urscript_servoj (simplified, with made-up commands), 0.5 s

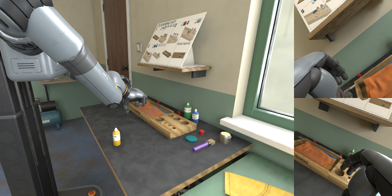R joints 71 84 -113 124 -48 -15 148, 447 -103 158, 7 39 -92, 87 43 25, 66, tips 17 8 124, 28 91 125, 6 90 124, -13 40 67. L joints -20 56 -36 135 -42 -68 91, 432 262 164, 47 18 -86, -81 -30 -50, 25, tips 17 -26 123, 25 -67 124, 6 -67 124, -14 -67 121. Torso joints 729. Camera 375 -814 417, 18 94 -29, 98 -19 -1
right: servoj([1.2321, 1.4737, -1.9696, 2.1661, -0.8303, -0.2553, 2.5770])
right: rq_move(79)
right: set_thumb([0.017, 0.008, 0.124])
right: set_index([0.028, 0.091, 0.125])
right: set_middle([0.006, 0.090, 0.124])
right: set_ring([-0.013, 0.040, 0.067])
left: servoj([-0.3539, 0.9753, -0.6322, 2.3536, -0.7395, -1.1943, 1.5861])
left: rq_move(189)
left: set_thumb([0.017, -0.026, 0.123])
left: set_index([0.025, -0.067, 0.124])
left: set_middle([0.006, -0.067, 0.124])
left: set_ring([-0.014, -0.067, 0.121])
set_torso([0.729])

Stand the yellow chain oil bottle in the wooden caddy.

right: servoj([0.4903, 1.5374, -1.1666, 2.0862, -0.9329, 0.1512, 2.5800])
right: rq_move(72)
right: set_thumb([0.017, 0.004, 0.124])
right: set_index([0.028, 0.089, 0.125])
right: set_middle([0.006, 0.089, 0.124])
left: servoj([-0.3533, 0.9743, -0.6334, 2.3536, -0.7406, -1.1957, 1.5854])
left: set_thumb([0.017, -0.026, 0.124])
left: set_index([0.026, -0.068, 0.125])
left: set_middle([0.006, -0.068, 0.124])
left: set_ring([-0.014, -0.068, 0.121])
